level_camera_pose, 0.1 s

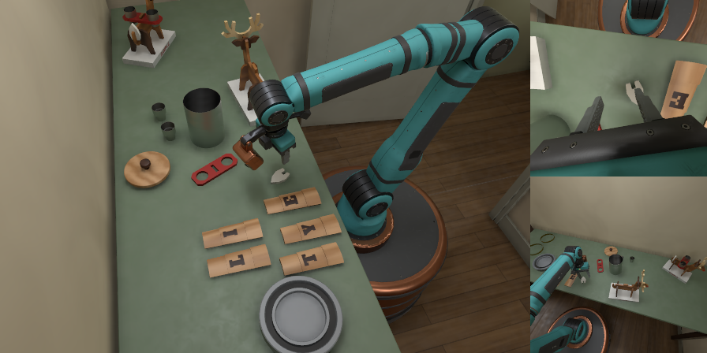R 35 814 732, 10 97 21, 60 11 -79, 56. Camera 894, 0 78 62, 100 0 0
R509703433510597521560511421056

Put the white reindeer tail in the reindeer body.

R510706427517597518568501427056
